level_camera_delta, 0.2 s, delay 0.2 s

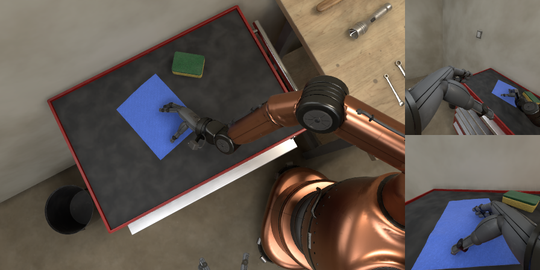R -123 1082 195, -77 60 -22, -32 -5 95, 81, tips 13 -10 103, 18 89 104, 3 90 105, -8 90 102. L 35 845 -156, -12 48 87, 99 2 13, 81, tips 13 10 103, 18 -89 104, 3 -89 105, -11 -90 102. Camera 1103, -2 99 15, 100 2 0

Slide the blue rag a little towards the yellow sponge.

R506480506499502498500t500500500m500500500r492499500 L500500501
